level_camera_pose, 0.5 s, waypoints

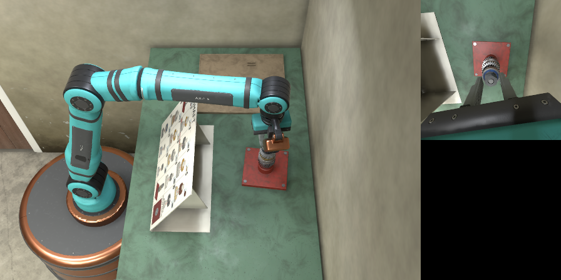R 139 1218 811, 0 100 0, 99 0 12, 35. Base. Camera 1399, -3 83 56, 100 4 0
R535805453500600500599500512035 B500500500

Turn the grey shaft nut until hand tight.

R535805452500600500524500597035
